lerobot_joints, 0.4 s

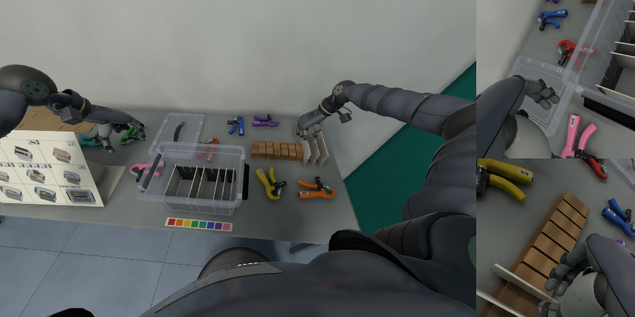R joints 91 65 -109 76 118 -63 -71, 524 -428 106, -8 -23 -97, 30 92 -24, 11, tips 15 20 125, 20 46 120, 4 47 119, -10 40 66, -21 39 59. L joints 84 58 -76 100 93 -74 -10, 532 244 245, -11 15 -98, -61 77 19, 75, tips 15 -2 124, 24 -92 125, 6 -92 125, -10 -40 66, -21 -39 59. Torso joints 679. Base. Camera 121 -17 621, 57 -14 -81, -24 -97 0
{"right_j1.pos": 90.6, "right_j2.pos": 65.0, "right_j3.pos": -109.1, "right_j4.pos": 75.6, "right_j5.pos": 118.1, "right_j6.pos": -62.9, "right_j7.pos": -71.1, "right_grip.pos": 11, "right_thumb_x.pos": 14.9, "right_thumb_y.pos": 20.4, "right_thumb_z.pos": 124.9, "right_index_x.pos": 20.0, "right_index_y.pos": 45.7, "right_index_z.pos": 119.8, "right_middle_x.pos": 4.4, "right_middle_y.pos": 46.5, "right_middle_z.pos": 118.5, "right_ring_x.pos": -9.8, "right_ring_y.pos": 40.4, "right_ring_z.pos": 66.0, "right_little_x.pos": -21.4, "right_little_y.pos": 39.0, "right_little_z.pos": 59.4, "left_j1.pos": 84.1, "left_j2.pos": 57.9, "left_j3.pos": -75.6, "left_j4.pos": 100.4, "left_j5.pos": 92.8, "left_j6.pos": -73.9, "left_j7.pos": -10.2, "left_grip.pos": 78, "left_thumb_x.pos": 14.7, "left_thumb_y.pos": -1.6, "left_thumb_z.pos": 124.2, "left_index_x.pos": 23.7, "left_index_y.pos": -91.8, "left_index_z.pos": 125.1, "left_middle_x.pos": 6.2, "left_middle_y.pos": -91.6, "left_middle_z.pos": 125.4, "left_ring_x.pos": -9.8, "left_ring_y.pos": -40.2, "left_ring_z.pos": 66.2, "left_little_x.pos": -21.5, "left_little_y.pos": -39.2, "left_little_z.pos": 59.4, "t1.pos": 678.6, "forward.pos": 0.0, "left.pos": 0.0, "turn_left.pos": 0.0}

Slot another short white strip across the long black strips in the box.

{"right_j1.pos": 86.6, "right_j2.pos": 64.0, "right_j3.pos": -108.6, "right_j4.pos": 73.6, "right_j5.pos": 118.8, "right_j6.pos": -60.1, "right_j7.pos": -73.6, "right_grip.pos": 12, "right_thumb_x.pos": 15.0, "right_thumb_y.pos": 20.1, "right_thumb_z.pos": 124.8, "right_index_x.pos": 20.0, "right_index_y.pos": 45.8, "right_index_z.pos": 119.9, "right_middle_x.pos": 4.4, "right_middle_y.pos": 46.7, "right_middle_z.pos": 118.6, "right_ring_x.pos": -9.9, "right_ring_y.pos": 40.5, "right_ring_z.pos": 65.8, "right_little_x.pos": -20.9, "right_little_y.pos": 38.9, "right_little_z.pos": 59.9, "left_j1.pos": 84.1, "left_j2.pos": 57.9, "left_j3.pos": -75.6, "left_j4.pos": 100.4, "left_j5.pos": 92.8, "left_j6.pos": -73.9, "left_j7.pos": -10.2, "left_grip.pos": 78, "left_thumb_x.pos": 14.8, "left_thumb_y.pos": -2.2, "left_thumb_z.pos": 125.0, "left_index_x.pos": 23.5, "left_index_y.pos": -91.4, "left_index_z.pos": 125.9, "left_middle_x.pos": 6.1, "left_middle_y.pos": -91.8, "left_middle_z.pos": 125.4, "left_ring_x.pos": -9.8, "left_ring_y.pos": -40.2, "left_ring_z.pos": 66.3, "left_little_x.pos": -21.2, "left_little_y.pos": -39.2, "left_little_z.pos": 59.7, "t1.pos": 678.7, "forward.pos": -0.1, "left.pos": 0.0, "turn_left.pos": 0.0}
